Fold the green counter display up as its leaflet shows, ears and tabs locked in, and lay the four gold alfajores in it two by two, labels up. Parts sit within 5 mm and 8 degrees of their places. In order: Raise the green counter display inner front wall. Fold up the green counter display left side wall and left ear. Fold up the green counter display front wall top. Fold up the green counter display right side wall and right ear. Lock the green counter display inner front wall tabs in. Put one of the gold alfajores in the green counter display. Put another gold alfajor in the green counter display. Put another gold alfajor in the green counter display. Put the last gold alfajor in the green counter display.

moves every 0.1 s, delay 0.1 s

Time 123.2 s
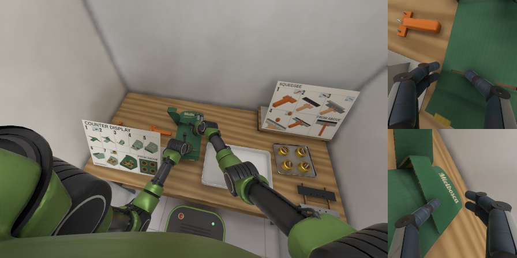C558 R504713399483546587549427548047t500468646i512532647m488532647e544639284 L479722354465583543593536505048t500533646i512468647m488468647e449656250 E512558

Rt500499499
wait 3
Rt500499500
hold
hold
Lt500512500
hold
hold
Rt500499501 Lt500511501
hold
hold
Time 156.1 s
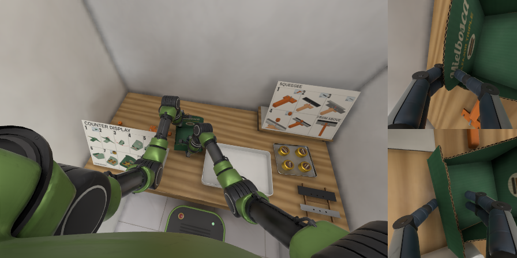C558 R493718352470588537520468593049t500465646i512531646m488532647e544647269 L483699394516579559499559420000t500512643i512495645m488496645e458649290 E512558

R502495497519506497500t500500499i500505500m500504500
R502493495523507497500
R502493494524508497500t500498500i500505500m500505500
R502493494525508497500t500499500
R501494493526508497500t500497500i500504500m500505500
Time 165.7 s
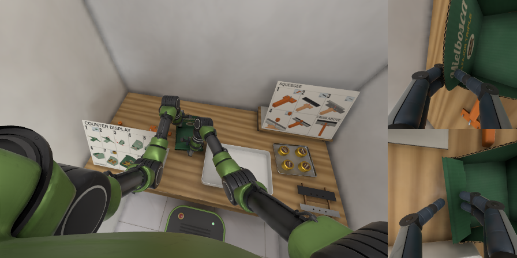C558 R494718351467592520508482598028t500477645i512522647m488523646e542642278 L483700394516580558499559419000t500512644i512495645m488496645e458648291 E512558

R501519490499502501500t500502499i500497499m500495500
R500519491501503501500t500505499i500496499
R501519492503503500500m500496500
R501517494503503500500
R501516494502503500500
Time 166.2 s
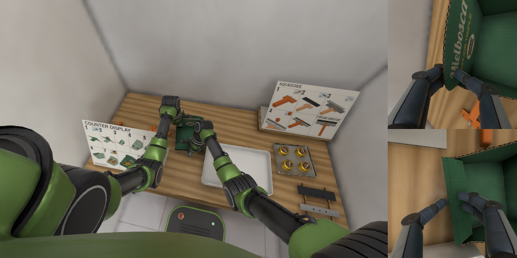C558 R494719350468591528512474596023t500482644i512518646m488526644e543646273 L483700394516580558499559419000t500512644i512495645m488496645e458648292 E512558

R502516494501502501500
R502515495
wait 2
R502514495496501500500
Lt500486494m500516491
hold
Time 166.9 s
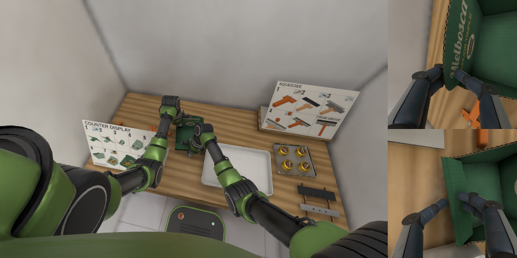C558 R494719350468589533513470594023t500482644i512518646m488526644e544647270 L483700394516580558499559419000t500512644i512495645m488496645e458648292 E512558

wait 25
R502511495
R502509495
R502506496
R502505497
R502503498
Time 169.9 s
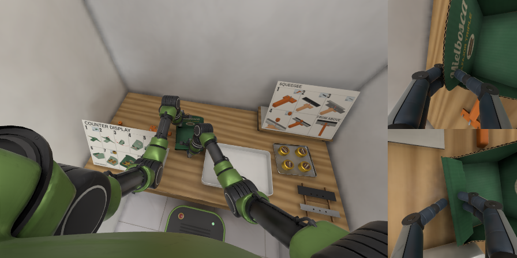C558 R494719350469589532513471595023t500482644i512518646m488526645e544647270 L483699394516580558499559419000t500512643i512495645m488496645e458648291 E512558

R502503499
R502503500
R502503501
R502503504t500499500i500501500
R502504506t500497501i500502501m500498501
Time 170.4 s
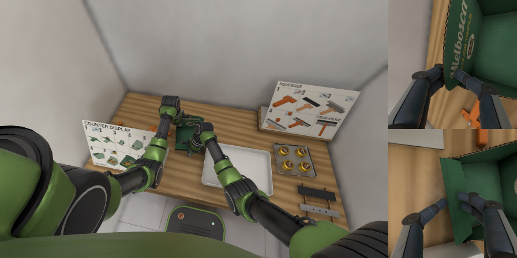C558 R494718350468590531513472595022t500481644i512518646m488523645e544646271 L483699394516580558499559419000t500512643i512495645m488496645e458648291 E512558

R501505508t500496501i500504501
R501507507t500497501
R501510505498500500500t500498500
R501513503497499500500t500501500i500499500m500502502
R501516500495498500500t500507498i500495499m500498500
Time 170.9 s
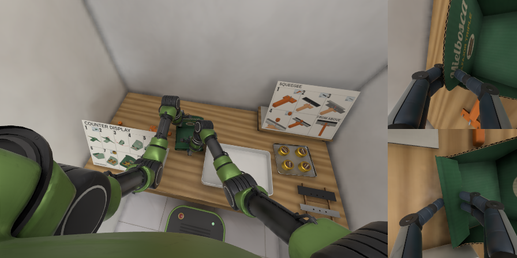C558 R494719353468590530514473595030t500475646i512522647m488523645e543645274 L483700394516580558499559419000t500512643i512495645m488496645e458648291 E512558

R501517498493498501500
R501512498m500494499
Rt500503499m500494499
Ri500498499
R501502498499500500500t500503499i500497499m500495499
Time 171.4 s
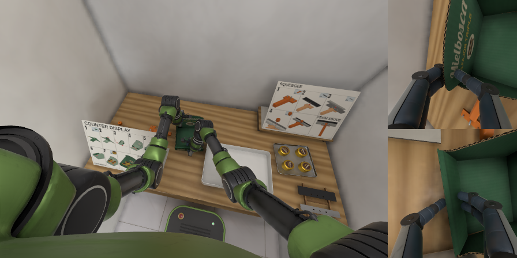C558 R495723353467591524512479597023t500480644i512518646m488523646e542641279 L483700393516580558499559419000t500512643i512495645m488496645e458648290 E512558

hold
hold
R501502498t500503499i500497499m500494499
R501503497498499500500t500504499i500496499
R501504496495498500500t500505499i500495499m500493499
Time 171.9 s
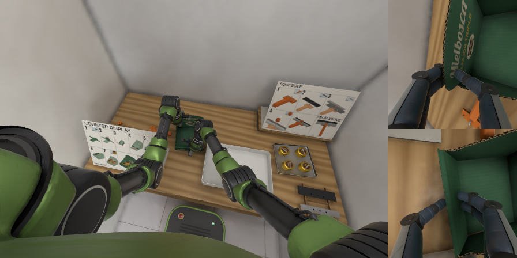C558 R495724353467592523511480597022t500481644i512518645m488523646e542641280 L483700393516580558499559419000t500512643i512495645m488496645e458648290 E512558

R501504496493498500500t500506499m500492499
Rt500506499i500493498m500491498
Rt500507499i500492498m500490498
Rt500507498i500491497m500490497
R501502497t500508498i500490497m500489497
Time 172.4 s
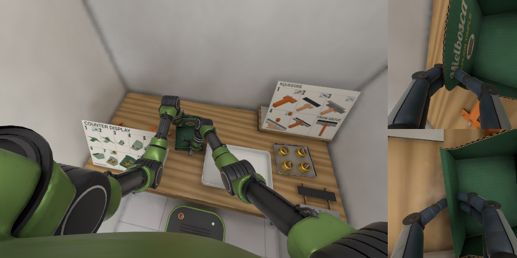C558 R495724352467593517510486599017t500484644i512516646m488520646e541638284 L483700393516580558499559419000t500512643i512495645m488496645e458648290 E512558

Rt500509497i500489497m500489497
Rt500509497i500488496m500488496
Rt500510496m500488496
R502501497t500511496i500487495m500487496
hold
R502502496503501500500t500513495i500486494m500486495
R501502495508503499500
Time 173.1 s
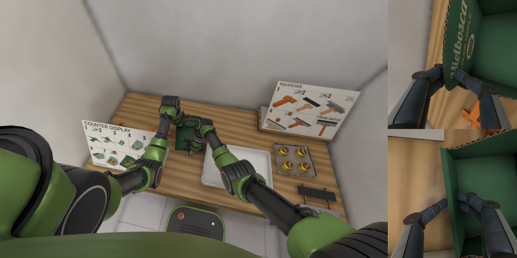C558 R495724352466593517510486599015t500485644i512515646m488519646e541638284 L483700393516580558499559419000t500512643i512495645m488496645e458648290 E512558

R501501494512504499500t500514494i500485494m500485494
R501501493515505499500
R501500493514505499500t500515494i500483493m500483493
hold
R501500496i500481492m500481493
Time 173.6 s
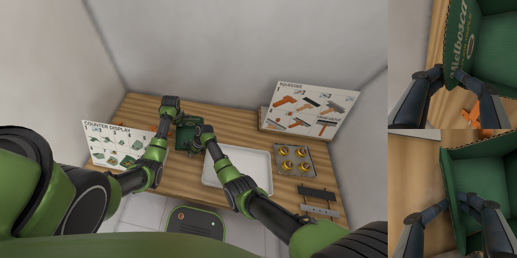C558 R495724351469589534515470594014t500487643i512516646m488519646e543645272 L483700393516580558499559419000t500512643i512495645m488496645e458649290 E512558

Rt500515494i500480491m500480492
hold
Ri500479491
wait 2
R501500496506502498500
R500500495511504496500
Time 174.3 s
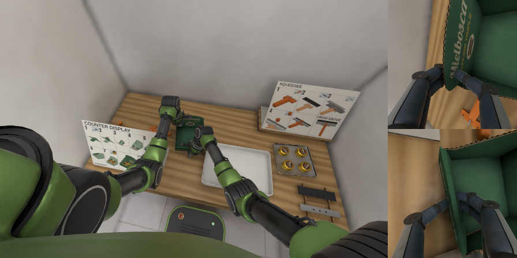C558 R495724351469588536516467593013t500487643i512515646m488519646e544647269 L483700393516580558499559419000t500512643i512495645m488496645e458649290 E512558

R500500493516505494500
R500499492516506494500i500478489m500479491
R500499493512504495500
hold
Rt500513495
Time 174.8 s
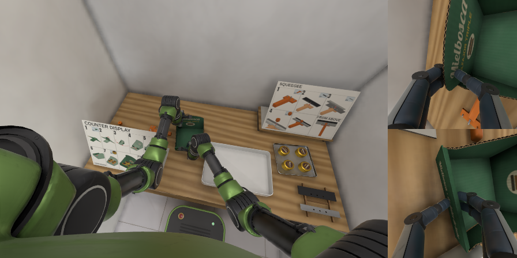C558 R495724350478582553518450585013t500488642i512516647m488519646e546651259 L483699393516580558499559419000t500512643i512495645m488496645e458649290 E512558

hold
hold
L500499499500500500500
hold
hold
hold
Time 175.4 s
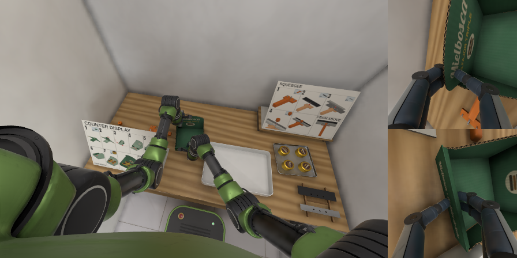C558 R495724350479582554518449584013t500487642i512516647m488519646e546651258 L483699393516581557499558418000t500512643i512495645m488496645e458648290 E512558

Rt500512496i500477488 L500499499500500500500
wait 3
Lt500490496i500516491m500511495
Lt500497499i500505498m500503499
Lt500501500i500499500m500499500
Lt500502500i500498500m500498500
Lt500503500i500497499m500497499
Lt500505501i500495500m500495500
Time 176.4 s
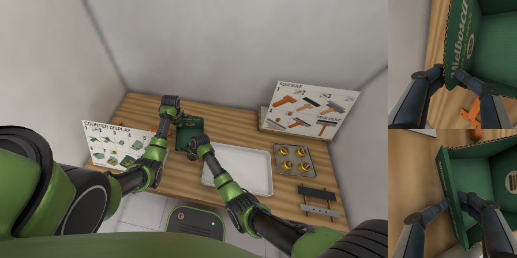C558 R495724350479582554518449584013t500487643i512516646m488518646e546651258 L483699393516581556499557418003t500514643i512493645m488494645e458648290 E512558

Lt500512501i500486501m500485501
L501499499t500514501i500486501m500485501
Lt500514501i500489501m500488501
Lt500510501
Lt500504501
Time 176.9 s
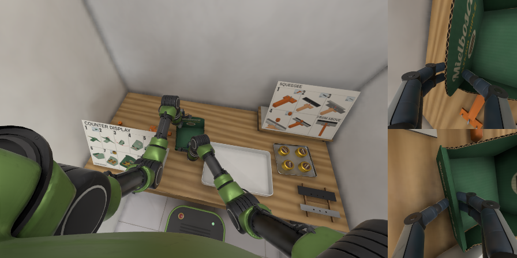C558 R495724350479582554518449584013t500485644i512514645m488517645e546651258 L483699393516581557499558418035t500531645i512479646m488479646e458648291 E512558

Lt500497500
L500498500501500500500i500497500m500497500
L500493501502500500500t500499500i500499500m500499500
L500488502t500497499i500503499m500503499
L500488502502500500500t500492498i500507499m500507499
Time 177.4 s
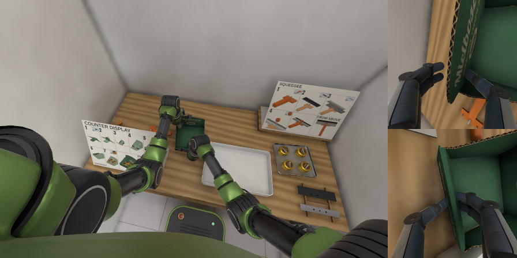C558 R495724350479581554518449584013t500485644i512513645m488517645e546651258 L483698393516580558499559419039t500533646i512477646m488477646e458649290 E512558

Lt500485496i500511497m500511497
Lt500480495i500512497m500512497
Lt500483496i500507498m500507498
Lt500496501i500489503m500489503
Lt500497501
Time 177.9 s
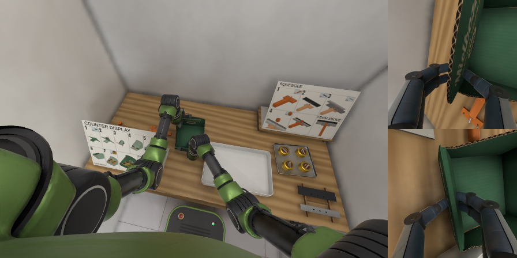C558 R494723351479581555518448584013t500485644i512514645m488517645e546651258 L483697392517580558499559419025t500529645i512487644m488487644e458649290 E512558

L500495502t500496501
R501502496500500500500e500496500 L500493502t500492500e501495503
R501502496e500491501 L500488502t500490499i500498500m500498500e501490503
Re499485503 L500483502t500488498e501485503
Re498480505 L500479502t500487498e501480503
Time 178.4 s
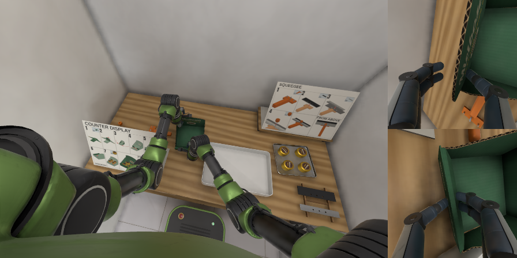C558 R494725351479581555518448583013t500485644i512513645m488517645e546652258 L483697393517580558499559419041t500534647i512475647m488475647e458649290 E512558

Re497476506 L500475502t500485497e501477503
Re497473507 L499472503t500483496e501474503
Re496471508 L499470504t500480495e501473504
Re496471509 L500469503t500481495e501473504
Rt500515494i500478488m500485493e495471512 L501473501t500488496e501474503
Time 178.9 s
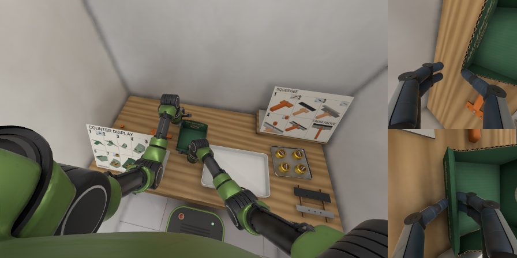C558 R495735350479581555519448584012t500485644i512514645m488515644e544650261 L483696393516579558499559420028t500520644i512475647m488475647e458649290 E512558

Re495472512 L501477500e501477502
R501502498e495475512 L500481499t500506502e500480501
Rt500517493i500480490e496480510 L500485499t500510503e500485501
L500489499t500510503e500490501
hold
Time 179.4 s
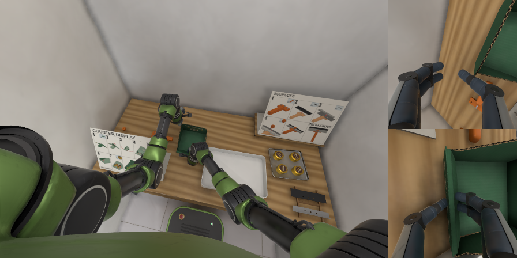C558 R495743350479581555519448584012t500484645i512513644m488514643e543648265 L483696394516579559499560420031t500523645i512475647m488475647e458649290 E512558

hold
Rm500487495
L501499499t500501500
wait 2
B498500500
B487500500
B472500500
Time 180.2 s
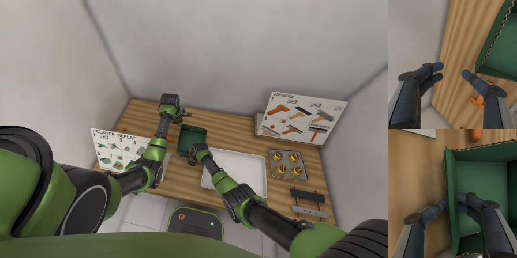C558 R494743350479581555519448584012t500484645i512513644m488514643e542648265 L483696394516579559499559420034t500526645i512475647m488475647e458649290 E512558

B460500500
B457500499
B463500499
B477500500
Rt500515494i500483492m500488496
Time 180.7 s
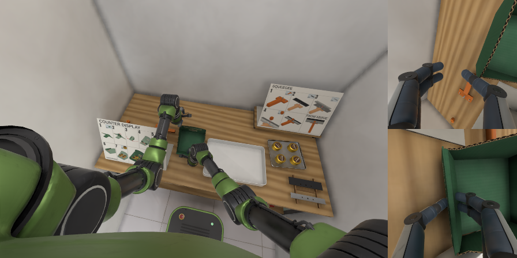C558 R495743350479581555518448583012t500484645i512512644m488515644e543649267 L483695394517579559499560420034t500526645i512475647m488475647e458649292 E512558

Rt500512496i500487495m500492498
hold
Rt500513495i500485493m500491497
Rt500514495i500482491m500487495
Rt500515494i500479489m500484493
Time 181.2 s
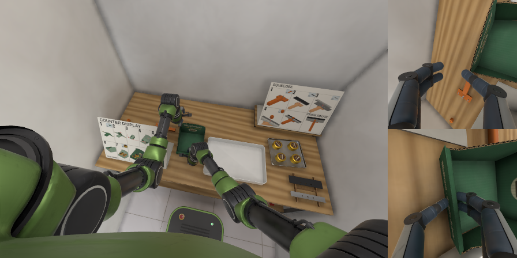C558 R494744349478581554518449584013t500485644i512515645m488516645e542648263 L483697393516580558499559419034t500526645i512475647m488475647e457648288 E512558

R501501495t500516494i500478489m500483493
Rt500517493i500480490m500484493
hold
hold
hold
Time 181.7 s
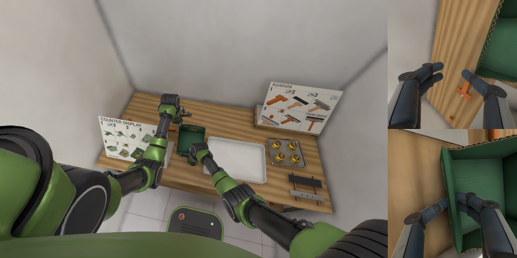C558 R495743350479581555518448584012t500485644i512513644m488515644e542648266 L483696394516579559499560420034t500526645i512475647m488475647e458648291 E512558

hold
hold
R498499488501500500500 L505491492504501499500t500504500i500496500m500496500
R495499477502500500500 L510482484508502498500
R493499466503500499500 L516471470513504497500
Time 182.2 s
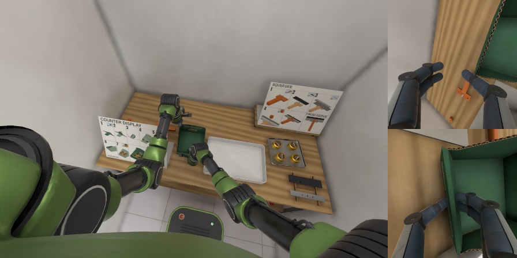C558 R495743350479581555518448584012t500485644i512513644m488515644e543649265 L483695393517579559499560420035t500527645i512474647m488474647e458649290 E512558

R491499459504500499500 L517464457517505497500
R491499456505499499500 L512467441516504497500
R490499456505499500500 L504476430512503497500
R491500458505500500500t500516493i500483492m500487495 L496487424507502498500
R490500459504500500500t500511496i500486494m500491497 L490496422
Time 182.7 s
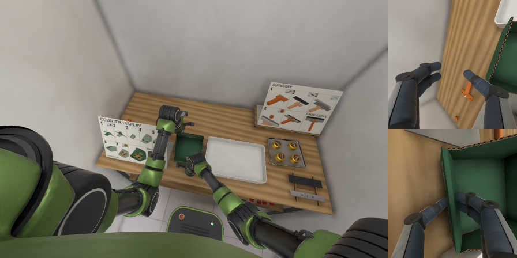C558 R490743333480578559517443581012t500484645i512513644m488515644e548654247 L488683373523564573498575434042t500530645i512471647m488471647e452656260 E512558

R491500459504500499500 L485506423498502499500
R491500460504499499500 L483514425494502498500
R492500462504499500500i500487494 L481524430490504497500
R493499467504500500500 L479533436486505496500
R495500477 L478542444482506495500
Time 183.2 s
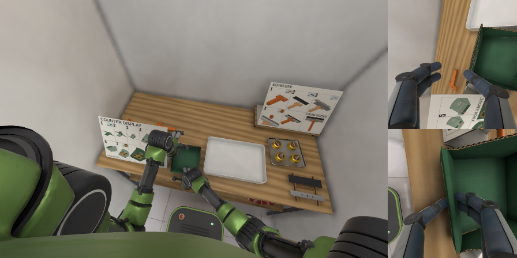C558 R487743317480575563516439577013t500484645i512513644m488515645e554656236 L482688342528568568497571430042t500530645i512471647m488471647e446654233 E512558

R497499488 L477548451480507495500
L479552457479509496500
L482552462479510498500
L487550468481512500500
L491548473483513503500
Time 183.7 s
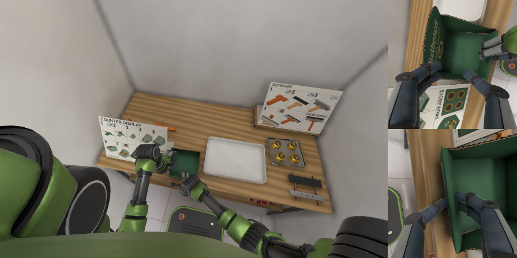C558 R486743313481574565516438576013t500484645i512513644m488515645e556656235 L473708323539582543491550414042t500530645i512471647m488471647e450653228 E512558

L495547477485515506500
L498546481487517508500
L500540485489516508500
L500533488491514507500
L500521492
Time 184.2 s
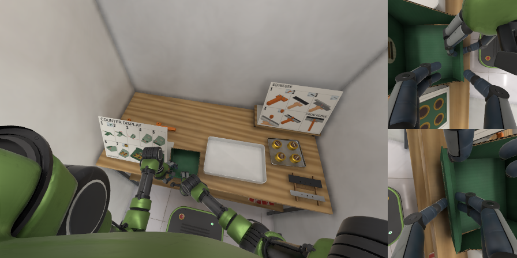C558 R486743313481574565516438576013t500484645i512513644m488515645e556656235 L472726314539590519471532410042t500530645i512471647m488471647e450654235 E512558

hold
hold
hold
Rt500513495i500487495m500492497
hold
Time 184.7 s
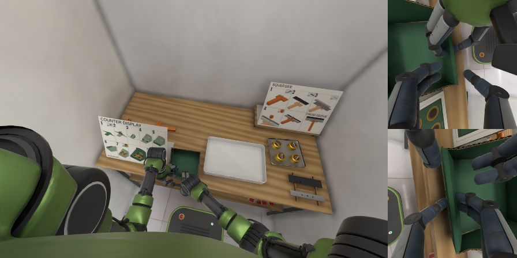C558 R486743313480574565516438576013t500484645i512513644m488515645e556656235 L472732312536592512463526411042t500530645i512471647m488471647e449655238 E512558

L500505500501499500500t500498500i500502500m500502500
L500514502503495499500t500494499i500505499m500505499
L500521504504494499500t500495500i500505500m500505500
L500522506503494499500i500502500m500503500
L501521506503496499500t500490497i500508498m500508498
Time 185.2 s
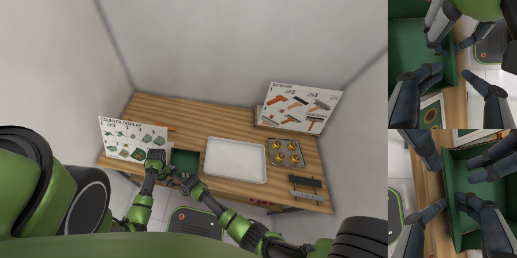C558 R486743313480574565516438576013t500484645i512513645m488515645e555656235 L472735313536592516467528410034t500526645i512475646m488475646e449655238 E512558

L502519506t500497500i500502500m500502500
L502515505t500492498i500507499m500507499
L501509503t500504502i500498501m500498501
hold
hold
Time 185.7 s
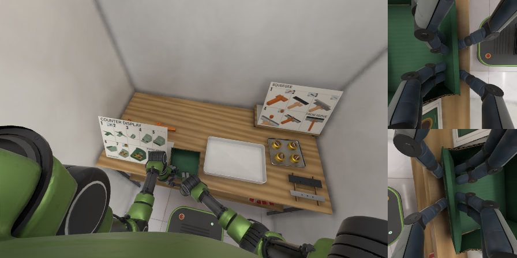C558 R486743313480574565516438576013t500484645i512513645m488515645e556656235 L472743316537591519470531410023t500520645i512480646m488480646e450655241 E512558

Lt500499500i500501500m500501500
Lt500492498i500506499m500506499
Lt500498499i500501500m500501500
Lt500493498i500505499m500505499
Lt500488495i500509497m500510497
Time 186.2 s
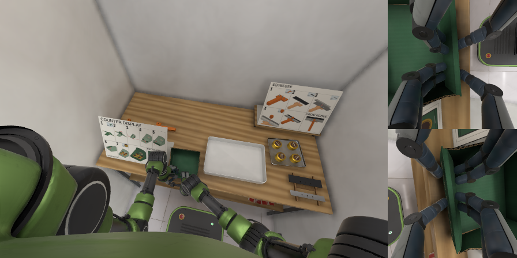C558 R486743313480574565516438576013t500484645i512513645m488515645e556656235 L472743316537591519470531410021t500519645i512481646m488481646e450655241 E512558

L501500499t500479491i500516494m500517494
Lt500479490i500516494m500518493
Rt500514494i500486494m500491497 Li500517494m500519493
Rt500516493i500484492m500489496
Rt500518492i500482491m500487495
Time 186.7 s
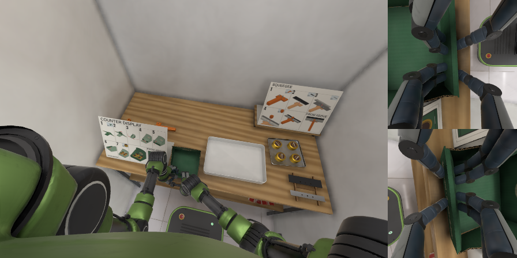C558 R486743313480574564517438576013t500484645i512513645m488515645e556656235 L472743316537591519470531410015t500515643i512483645m488482646e450655241 E512558

Rt500519491i500480490m500486494 Li500517493
Rt500520491i500479490m500485494
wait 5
Rt500510496i500489495m500492497
Rt500501500i500499500m500499500
Rt500499500i500501500m500501500
Rt500498500i500503500m500503500
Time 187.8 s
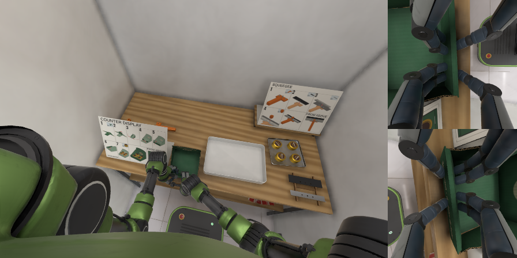C558 R486743313480574564517438576014t500484644i512514645m488515645e556656235 L472743316537591519470531410015t500515643i512483646m488483646e450655241 E512558

Rt500496500i500503500m500504500
Rt500491500i500509500m500509500 Lt500482493i500518493
Rt500485501i500512501m500511501
Rt500487501i500511501
Rt500492501m500506501
